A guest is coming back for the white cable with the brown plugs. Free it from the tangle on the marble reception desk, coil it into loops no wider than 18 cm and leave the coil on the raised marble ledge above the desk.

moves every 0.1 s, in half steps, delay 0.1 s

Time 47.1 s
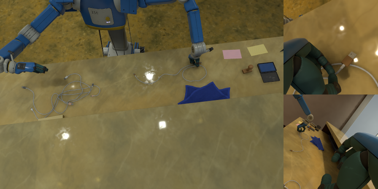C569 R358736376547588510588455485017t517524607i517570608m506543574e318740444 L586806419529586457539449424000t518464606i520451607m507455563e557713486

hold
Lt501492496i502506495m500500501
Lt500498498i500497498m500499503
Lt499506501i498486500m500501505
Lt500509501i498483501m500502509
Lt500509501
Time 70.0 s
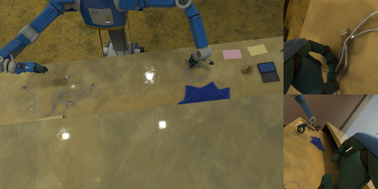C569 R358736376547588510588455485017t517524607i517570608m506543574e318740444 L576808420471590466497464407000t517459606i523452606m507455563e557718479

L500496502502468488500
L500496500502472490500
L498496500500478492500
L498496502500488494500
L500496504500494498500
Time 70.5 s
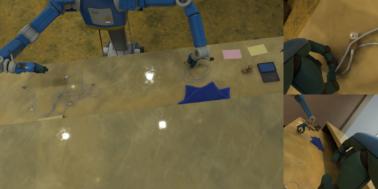C569 R358736376547588510588455485017t517524607i517570608m506543574e318740444 L577808419487592463515465408000t517459606i523452606m507455563e557716480

hold
hold
L498496502
hold
hold
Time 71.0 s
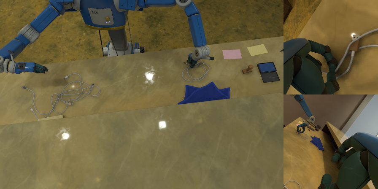C569 R358736376547588510588455485017t517524607i517570608m506543574e318740444 L577808419487592462516465408000t517459606i523452606m507455563e557716480

hold
hold
L496496500
L492496500
L486494498498502500500
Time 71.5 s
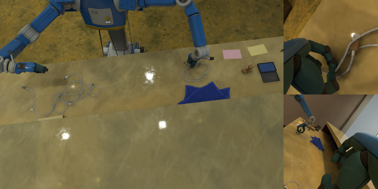C569 R358736376547588510588455485017t517524607i517570608m506543574e318740444 L576808419487592462516465408000t517459606i523452606m507455563e557716480

L480492494496502500500
L474494492494502500500
L472494489494504500500
L474494490494504500500
L478496490494502500500
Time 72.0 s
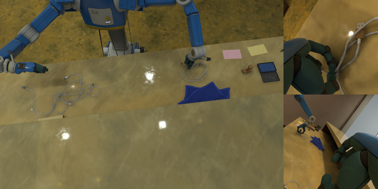C569 R358736376547588510588455485017t517524607i517570608m506543574e318740444 L570807416486590459513460409000t517459606i523452606m507455563e557715482

L484496494
L490496496498502500500
hold
hold
hold
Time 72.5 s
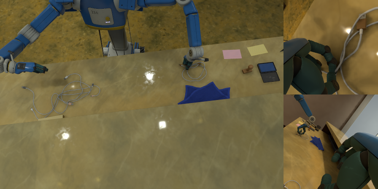C569 R358736376547588510588455485017t517524607i517570608m506543574e318740444 L568807415486589457512459410000t517459606i523452606m507455563e557715482

hold
hold
Lt501495497i497503498m500500501
Lt501502499i497496500m500501505
Lt501511501i495485501m500501509
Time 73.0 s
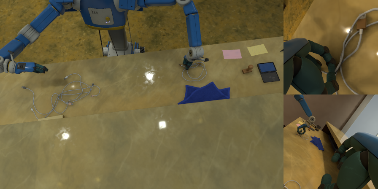C569 R358736376547588510588455485017t517524607i517570608m506543574e318740444 L568807415486589457512459410000t516460606i521450607m507455564e557715482

Lt501513501i496482501m499499507
Lt501514502i496483500m499500506
Lt500507501i498492500m500501504
Lt500502500i500498500m500500502
Li500501500m500500501
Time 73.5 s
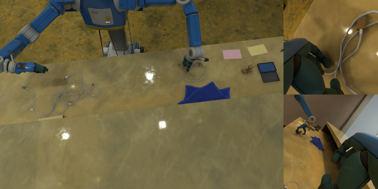C569 R358736376547588510588455485017t517524607i517570608m506543574e318740444 L568807415486589457512459410015t517474607i517432608m506456574e557715482

hold
Li500501500
L498494502
L498492502
L498486502
L500476502
L500466502
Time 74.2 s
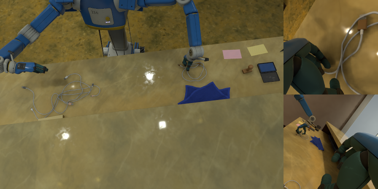C569 R358736376547588510588455485017t517524607i517570608m506543574e318740444 L568805415486589457512459410014t517474607i517432608m506456574e557714482

L500460502498502500500
L500460504496506498500
L502462506492512498500
L502472504492512500500
hold
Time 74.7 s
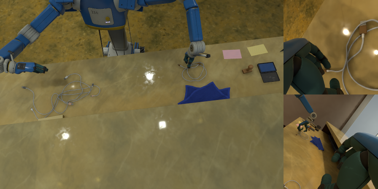C569 R358736376547588510588455485017t517524607i517570608m506543574e318740444 L569796415484587454506454411014t517474607i517432608m506456574e556709487

L500496502
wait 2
L498496502
hold
L498496502500502500500t500498499i500502499
L498496502498506500500t500500499i500501500
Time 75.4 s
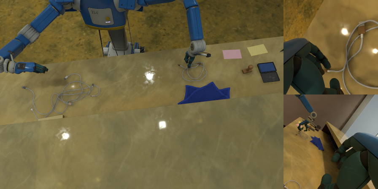C569 R358736376547588510588455485017t517524607i517570608m506543574e318740444 L569796415483587454505454411014t517474607i517432608m506456574e556709487

L500494502494512500500t500498499i500503499
L500494504492520500500t501495499i501505499m500500497
L500494506488526502500t500500501i500500501m500500501
L498494506486530502500m500500501
L498494504486534502500
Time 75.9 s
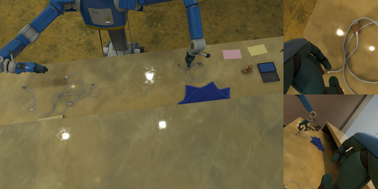C569 R358736376547588510588455485017t517524607i517570608m506543574e318740444 L569795415474584452491448415010t518471606i518435607m506456573e556707490

L500492504486536502500i500499500
L500494504486536500500
L498494504484536500500
L498494504484534500500
L498494504486536500500
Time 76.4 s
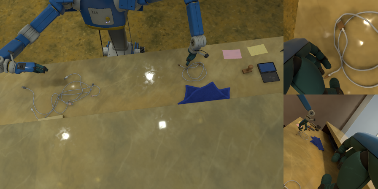C569 R358736376547588510588455485017t517524607i517570608m506543574e318740444 L568794416458577452465437430013t517473607i518433608m506456574e555704493

L500494504486536498500
L500494504486534498500
L498494502486534498500
L498496502484536496500
L498496504484536496500
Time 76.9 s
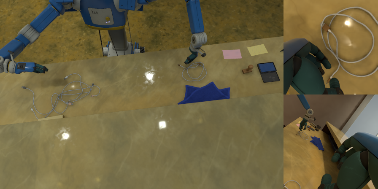C569 R358736376547588510588455485017t517524607i517570608m506543574e318740444 L568793416444572459445431454013t517473607i518433608m506456574e555703496

L498496504486536496500
L496496502486536496500
L498496502486534494500
L498496502486534494500
L496494502486536494500
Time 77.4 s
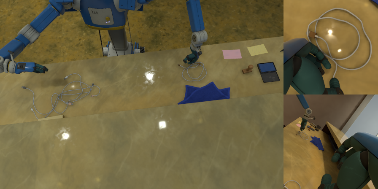C569 R358736376547588510588455485017t517524607i517570608m506543574e318740444 L567793417435570470431430484013t517473607i518433608m506456574e554702498

L496496502486536494500
L496496502486534492500
L496496502486534492500
L496498502486536492500
L496498502486536492500
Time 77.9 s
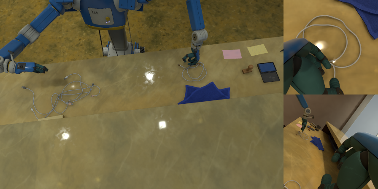C569 R358736376547588510588455485017t517524607i517570608m506543574e318740444 L566793418432572483426435517013t517473607i518433608m506456574e554701499

L496496502486534490500
L496498502486534490500
L496498502486534490500
L496498502486534488500
L494498502486534488500
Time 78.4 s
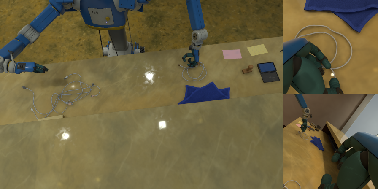C569 R358736376547588510588455485017t517524607i517570608m506543574e318740444 L566794418436577495431446548013t517473607i518433608m506456574e554701500

L494498502486534488500
L494498504488534488500
L494498502486534488500
L494498502486534488500
L494500504488534486500
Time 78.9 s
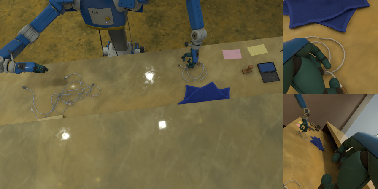C569 R358736376547588510588455485017t517524607i517570608m506543574e318740444 L565795419445583505446460574013t517473607i518433608m506456574e554702502

L494500504488534486500
L494500504488534486500
L494500502486534486500
L494500504488534484500
L494500504488532484500
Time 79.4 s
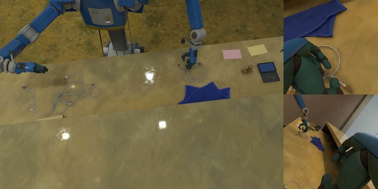C569 R358736376547588510588455485017t517524607i517570608m506543574e318740444 L564796419459591510468476592013t517473607i518433608m506456574e554702503

L492502504488532484500e502508512
L492502504486534484500
L494500504488534484500
L494502506488532484500
L494502506488532482500
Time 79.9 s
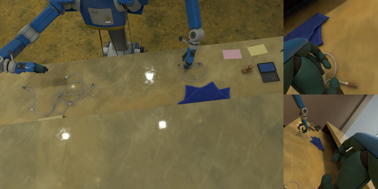C569 R358736376547588510588455485017t517524607i517570608m506543574e318740444 L564797420477597510495489599013t517473607i518433608m506456574e554704506

L494502506488532482500
L494502504488532482500
L492504504488530484500
L494502506490526486500
L496500504492520488500
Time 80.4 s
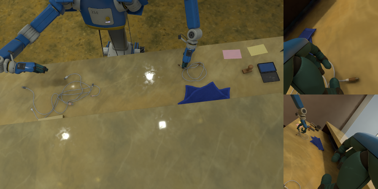C569 R358736376547588510588455485017t517524607i517570608m506543574e318740444 L563799420495600503523498597013t517473607i518433608m506456574e555705508

L496500504496512492500
L498498502498508496500
L498498502
hold
hold
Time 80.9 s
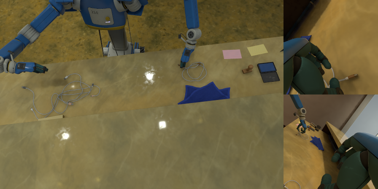C569 R358736376547588510588455485017t517524607i517570608m506543574e318740444 L563800420500600500531500595013t517473607i518433608m506456574e555706508

hold
L500502502
L500510502
L498518500
L498524498498500500500
L498530498
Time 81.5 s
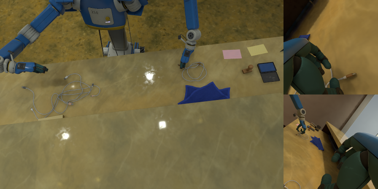C569 R358736376547588510588455485017t517524607i517570608m506543574e318740444 L562803420500600500531500595013t517473607i518433608m506456574e555707506

L500530500
L500526500
L500520502
L498514502
L498508502
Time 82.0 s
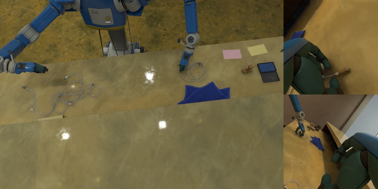C569 R358736376547588510588455485017t517524607i517570608m506543574e318740444 L563811420500600500531500595013t517473607i518433608m506456574e556709502

L498502502
hold
hold
Lt500495499i500505500
hold
Li500505500
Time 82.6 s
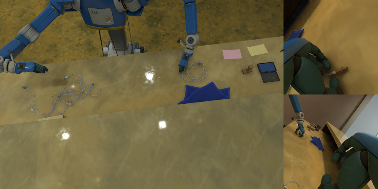C569 R358736376547588510588455485017t517524607i517570608m506543574e318740444 L563812420500600500531500595008t517469606i518437608m506456574e556709501

Li501505500
Li501505500
Lt500502500i500505500
Lt500504500i500505500
Li500505500
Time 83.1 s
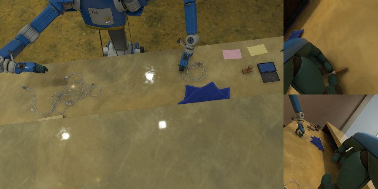C569 R358736376547588510588455485017t517524607i517570608m506543574e318740444 L563812420500600500531500595005t517469606i518443608m506456574e556709501

Li500505500
Li500503500
Lt500497500i500501499
Lt501494499i501503498m500500497
Lt501493498i501504497
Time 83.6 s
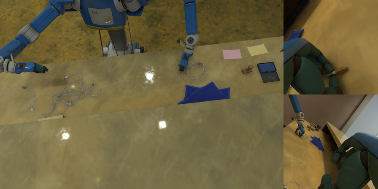C569 R358736376547588510588455485017t517524607i517570608m506543574e318740444 L563812420500600500531500595002t517468606i519447607m506456573e556709501

Lt501495498i501505498m500500497
Lt500496499i500504499m500500497
Lt500496499i500504499m500500497
Li501505499m500500497
Lt500495499i501505498m500500497
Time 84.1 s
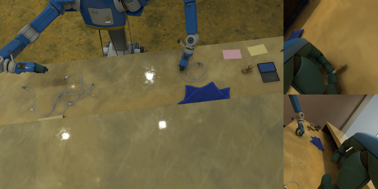C569 R358736376547588510588455485017t517524607i517570608m506543574e318740444 L563812420500600500531500595000t518465605i519450607m506456568e556709501

Lt500494498i501505497m500500497
Li501506497m500500497
Lm500500497
Lm500499498
Lt500496499i500504498m500499498
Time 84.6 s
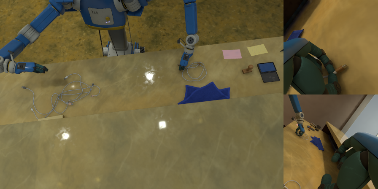C569 R358736376547588510588455485017t517524607i517570608m506543574e318740444 L563812420500600500531500595000t518464606i521451607m506456564e556709501

Lt500497499i499502498m500499500
Lm500500502
Li500503498
L498494502m500501503
L498490502500498500500
